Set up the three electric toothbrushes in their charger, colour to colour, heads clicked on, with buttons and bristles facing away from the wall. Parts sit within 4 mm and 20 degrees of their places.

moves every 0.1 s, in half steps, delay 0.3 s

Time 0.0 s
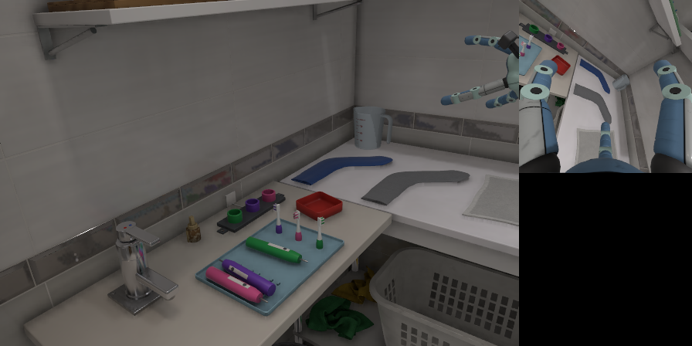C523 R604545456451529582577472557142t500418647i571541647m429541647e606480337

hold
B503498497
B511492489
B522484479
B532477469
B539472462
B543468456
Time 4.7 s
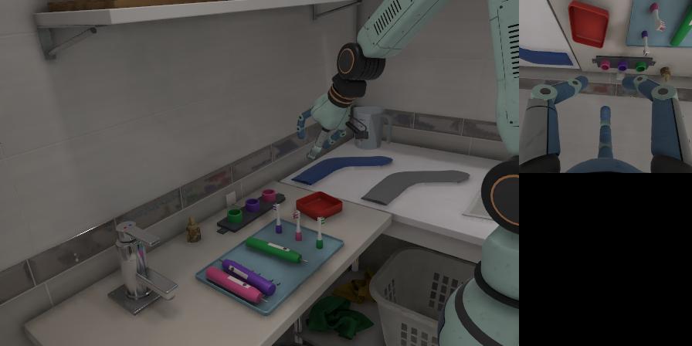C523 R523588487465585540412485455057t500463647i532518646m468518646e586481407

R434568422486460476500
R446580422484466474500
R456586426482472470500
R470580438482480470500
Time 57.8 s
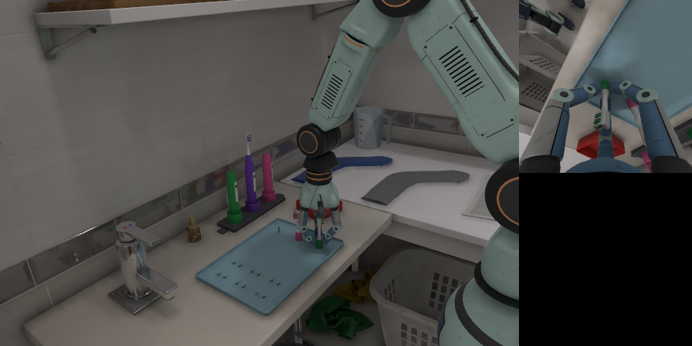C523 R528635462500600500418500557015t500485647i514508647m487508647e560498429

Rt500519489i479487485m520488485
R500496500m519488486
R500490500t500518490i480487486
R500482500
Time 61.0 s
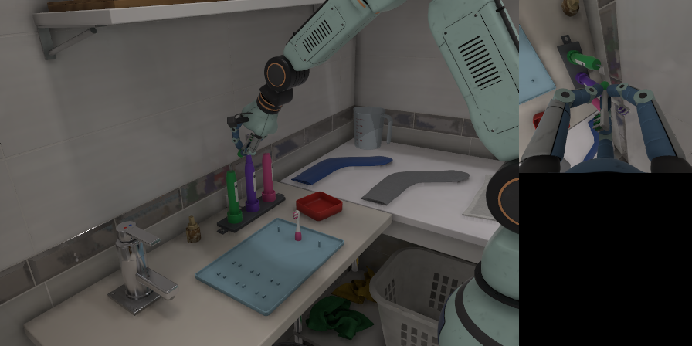C523 R480587498459584537500459591006t500488645i509505644m492505644e561495425

R494506500464522470500t500522486i478484482m522485482
R508502496472518472500
R512500496480514478500t500523484i476483480m523484480
R512498496486510484500
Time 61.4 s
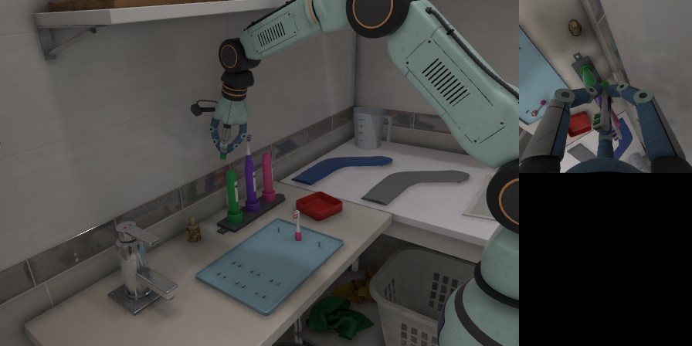C523 R472589499482597513514489598006t500488645i509505644m492505644e547512437

R508498498492504492500t500522486i478484482m522485482
Rt500517490i484487488m516488488
Rt500518490m517488488
Ri483486487
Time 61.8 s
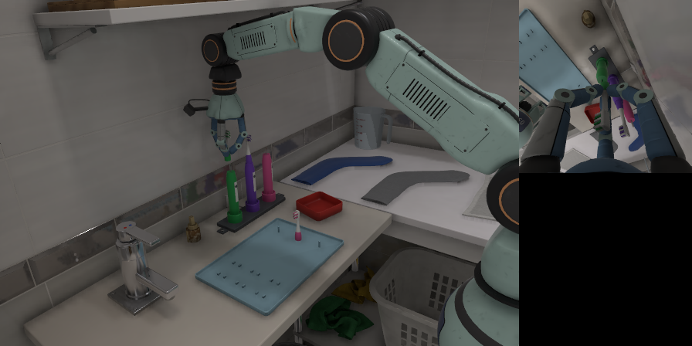C523 R474589498497600500522501597006t500488645i509505644m491505644e542520441

hold
R500502500500504500500
R502504498500508500500i483487488m516488488
R502508498502510500500
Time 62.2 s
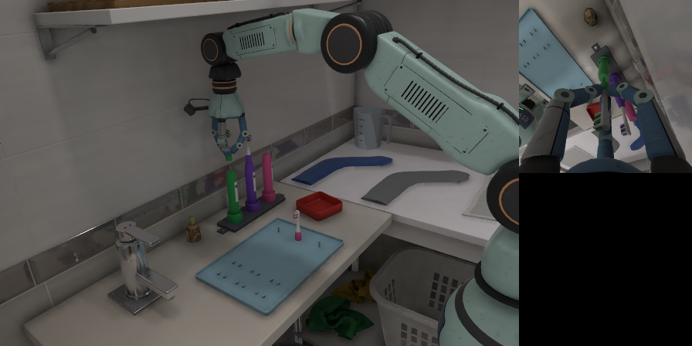C523 R475589498497600500522501597006t500487645i510505644m491505644e542520441

R502510498502512502500
R502516500
R502520500500504500500t500518489i484487488
R500524500500502500500
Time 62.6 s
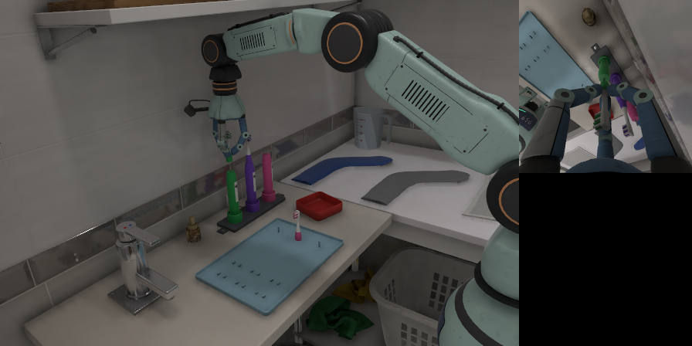C523 R475590498497600501528500596006t500487645i510505645m491505644e543519441

R498522500
R500522500
R500520500t500520488i481486485m519487486
R500516500t500523486i478484482m521485483
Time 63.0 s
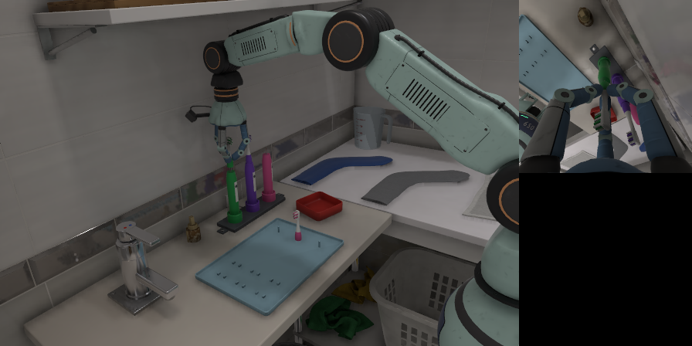C523 R475594498496600501531500595006t500487645i510505645m491505644e543519441

R500516502t500525483i475483479m524484479
hold
hold
R498508500t500526482i474482477m525483478
